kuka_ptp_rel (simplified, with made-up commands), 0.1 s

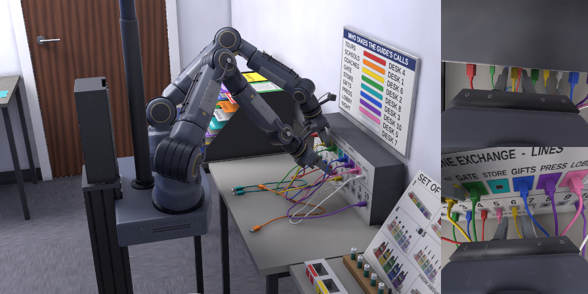R joints -58 70 -47 102 10 -12 29, 595 -17 114, 75 1 -66, 0 -100 -1, 28. L joints -8 50 10 79 -50 41 45, 640 98 160, 41 -1 -91, 0 -100 1, 28. Torso joints 531. Base. Camera -91 -1559 938, 18 90 -40, 98 -21 -3

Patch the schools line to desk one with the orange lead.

R: PTP_REL {A1 -1.93, A2 -4.26, A3 -0.19, A4 3.43, A5 -1.45, A6 0.67, A7 -1.24}
